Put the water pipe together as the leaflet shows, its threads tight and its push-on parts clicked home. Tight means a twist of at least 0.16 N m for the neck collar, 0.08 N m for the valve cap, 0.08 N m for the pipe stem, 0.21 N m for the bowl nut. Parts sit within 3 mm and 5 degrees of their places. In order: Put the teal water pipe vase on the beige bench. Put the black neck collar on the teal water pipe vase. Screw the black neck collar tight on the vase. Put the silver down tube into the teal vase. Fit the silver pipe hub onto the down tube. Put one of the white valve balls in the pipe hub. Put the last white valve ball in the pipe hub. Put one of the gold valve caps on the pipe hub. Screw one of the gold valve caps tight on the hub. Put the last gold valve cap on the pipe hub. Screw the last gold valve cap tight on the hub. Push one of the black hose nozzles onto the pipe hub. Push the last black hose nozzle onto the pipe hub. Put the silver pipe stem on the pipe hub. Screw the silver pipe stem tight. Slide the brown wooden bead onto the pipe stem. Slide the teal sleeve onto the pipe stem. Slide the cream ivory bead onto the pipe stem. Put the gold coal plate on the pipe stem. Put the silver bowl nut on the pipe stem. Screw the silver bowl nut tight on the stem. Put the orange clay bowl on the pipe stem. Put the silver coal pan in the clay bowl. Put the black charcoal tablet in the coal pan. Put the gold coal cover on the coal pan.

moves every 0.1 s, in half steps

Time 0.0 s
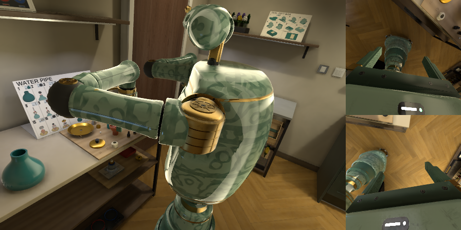C527 R536616557500600500522500597110e484569506 L468612433501600501522499598110e448557362

hold
R500504500 L502504499e500488500
R500516500e497520502 L500516500e498474501
R500530500e496538505 L500532500e498478504
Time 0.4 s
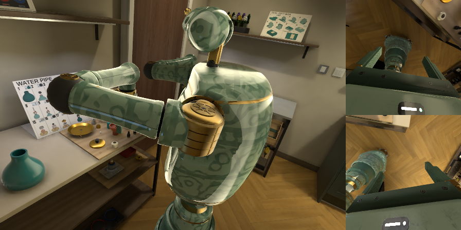C527 R536619557500600500522500597110e484571507 L468614433501600501522499598110e448555363

R500542500e494548506 L499544498499500498500e499490506
R500552500e494556506 L499550498e497500507
R500546500e493552507 L500546500e497510507
R502540499e493544507 L500540500e494514506
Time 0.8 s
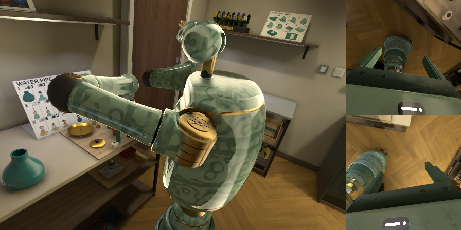C527 R536630558500600500522500597110e483583508 L467625433501600500522500598110e447555364

R502538499e493540507 L501538497e496514505
R502534499e493536507 L502534499e496514505
R500532500e493534507 L500532500e496514505
R500532500e491534508 L500530500e496512505
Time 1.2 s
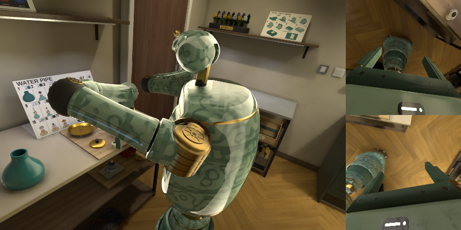C527 R536638558500600500522500597110e481591510 L467633433501600500522499598110e446558366

R502536499e492538510 L502536499e497512507
R502534499e492538510 L502534499e498508508
R502524499e491526512 L502522499e501500506
Re494510509 Le505490504
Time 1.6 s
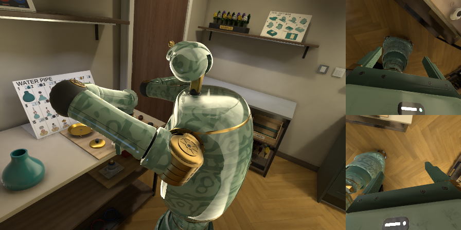C527 R536644557500600500522500597110e480599512 L468639433501600500522499597110e446560367

hold
hold
hold
hold
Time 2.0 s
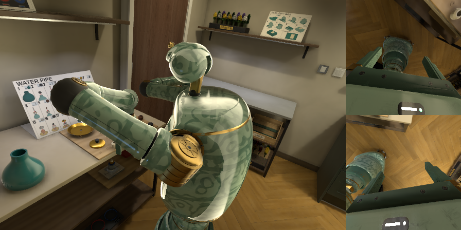C527 R536644557500600500522500597110e479599513 L468639433501600500522499597110e447558368

L500500500
B502496498
L502500499501500502500 B505489493
B509481488
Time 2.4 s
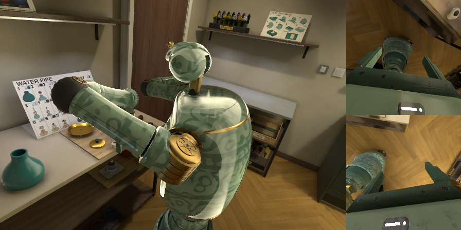C527 R538644561500600501524499597110e480599516 L467639437501600501524499597110e446558371

L500500504 B512474484
B515467481
B518460477
B519455473
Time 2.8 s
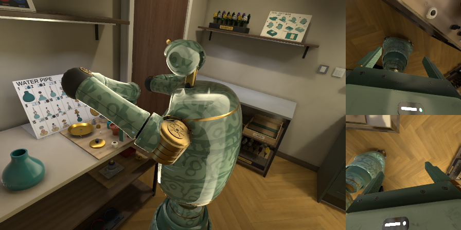C527 R544644578500600501530499595110e483599535 L466639459501600501530499595110e441558393

B521451470
B523448469
B524446468
B524444467
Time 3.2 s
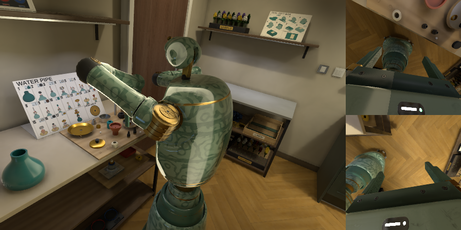C527 R557644603500600500539500592110e492599565 L467639493501600501539499592110e436558427

B524445467
B524446468
B522449469
B520453472
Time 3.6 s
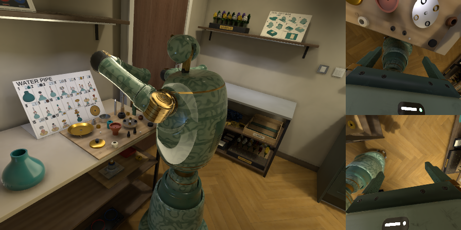C527 R572644627500600500548500588110e503599595 L472639525501600500548499588110e434558464

B519458475
B516464478
B513470482
B510478487
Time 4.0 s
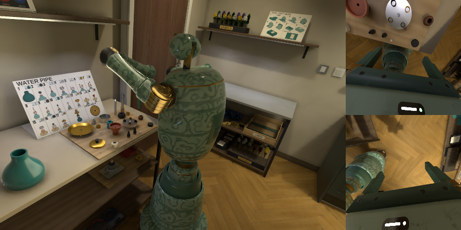C527 R583644641500600500553500585110e513599616 L477639546501600500553499585110e435558489

B507485491
hold
hold
hold
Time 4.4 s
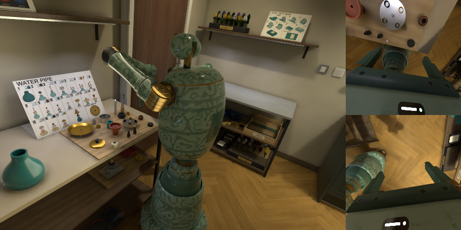C527 R584644643500600500554500584110e516599620 L478639549501600500554499584110e436558495

hold
hold
E505500
E526500
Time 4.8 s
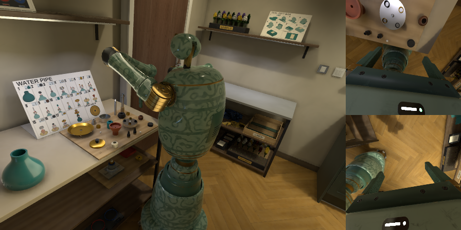C527 R584644643500600500554500584110e516599620 L478639549501600500554499584110e436558495

E558499
E590499
E609498
E608498
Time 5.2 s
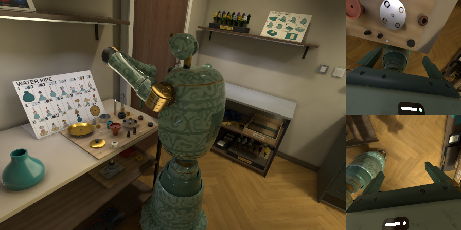C527 R584644643500600500554500584110e516599620 L478639549501600500554499584110e436558495

E589499
E556499
hold
hold
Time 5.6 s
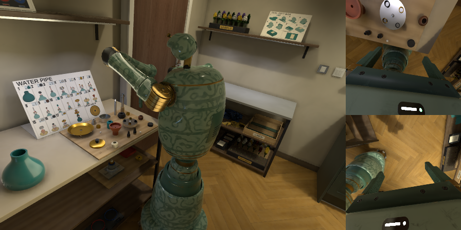C527 R584644643500600500554500584110e516599620 L478639549501600500554499584110e436558495

hold
hold
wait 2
L497490497500500502500
L489482490503502503500
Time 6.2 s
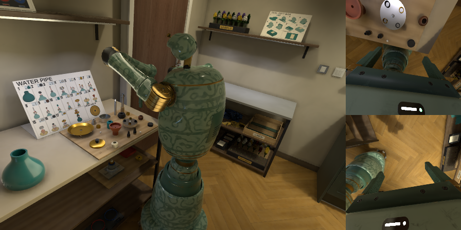C527 R584644643500600500554500584110e516599620 L477638549500600501554499584110e436558495

L471486474506502507500
L452496458506502509500
L438502442504502509500
L429502433504504507474
